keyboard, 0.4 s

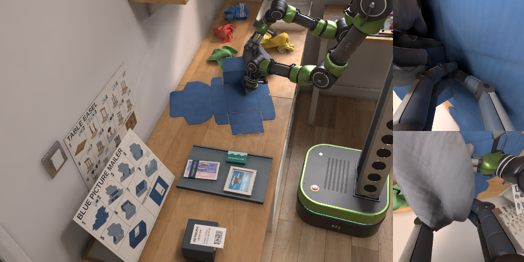R 174 1022 1630, -55 78 -29, 9 -29 -95, 0, tips 0 -11 146, 12 0 145, -12 2 147. L 148 1210 1563, -14 70 70, -12 69 -71, 0, tips 0 -4 142, 12 -10 146, -12 -6 148. Base. Camera 1221, -7 70 72, 100 10 0

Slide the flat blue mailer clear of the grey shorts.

R> a1 r13 s1
